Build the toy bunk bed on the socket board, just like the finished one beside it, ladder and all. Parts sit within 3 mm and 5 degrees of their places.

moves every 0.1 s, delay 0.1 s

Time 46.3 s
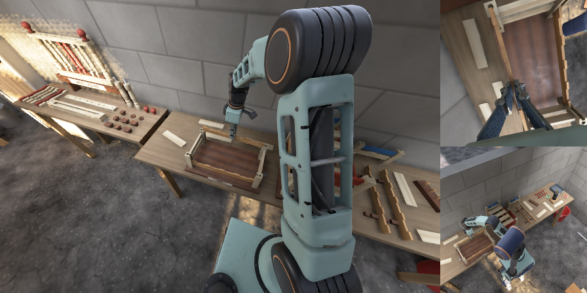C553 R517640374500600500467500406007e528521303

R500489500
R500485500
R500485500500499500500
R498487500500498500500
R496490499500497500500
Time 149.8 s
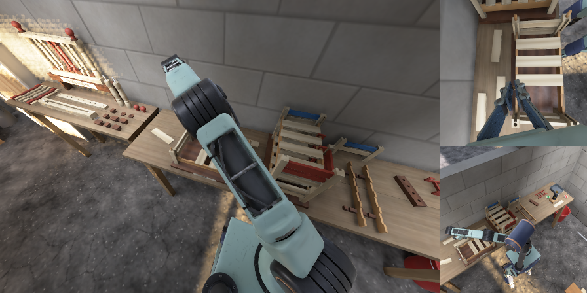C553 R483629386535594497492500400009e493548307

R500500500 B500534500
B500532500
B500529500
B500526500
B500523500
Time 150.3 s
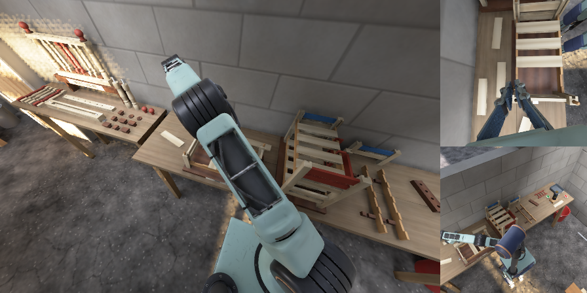C553 R484629386535594497492500400009e492547307

B500519499
B500515500
B500511500
B500507500
hold
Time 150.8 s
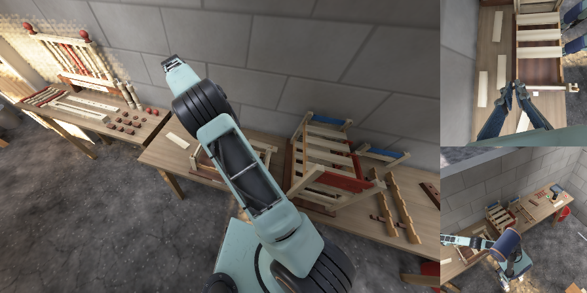C553 R484629386535594497492500400009e491548308

hold
hold
R499505499
R499510499
R499513499
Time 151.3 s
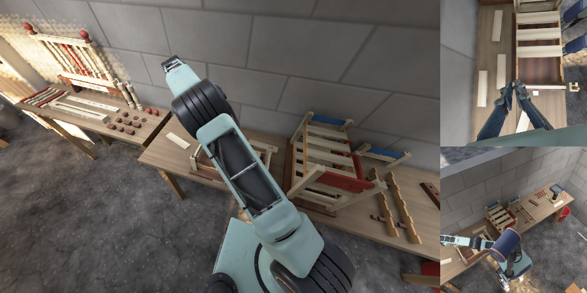C553 R483631386535594497492500400009e491548308

R499514499
R500514499
R500512500
R500510500
R500509500
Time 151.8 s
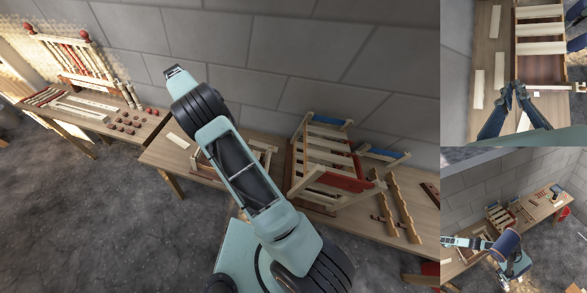C553 R483637386535594497492500400009e490550308

hold
R500502500
hold
hold
R500501500500500500513
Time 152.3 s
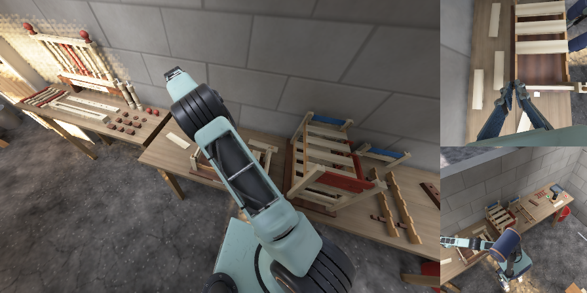C553 R483639386535594497492500400009e489550309

hold
hold
hold
hold
hold
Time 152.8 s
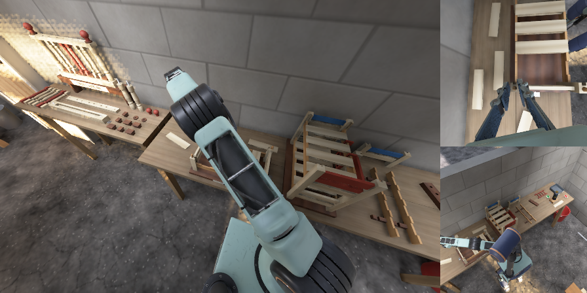C553 R483639386535594497492500400022e489550308

hold
hold
R501488500500500500538
R503478502
R513478508500501501500
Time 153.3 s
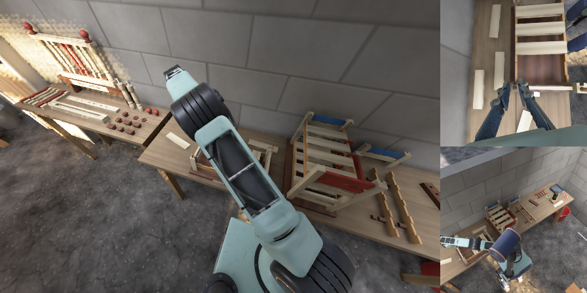C553 R483636386535594497492500400024e490550308

R523487514500502503500
R526497517501505507500
R525507516501508511500
R521524514502509512500
R519541513502509512500
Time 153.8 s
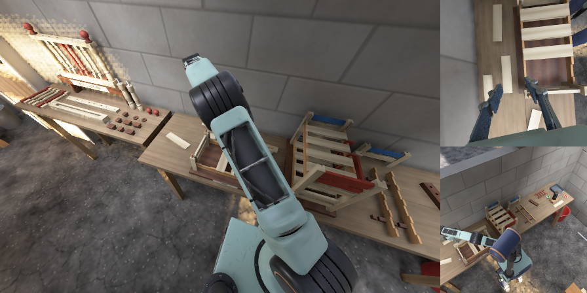C553 R495634393523597496483500401060e498546312

R518550511503509511500
R517550511503508511500
R515545510504508510500
R513538509503507508500
R507521505502504505500
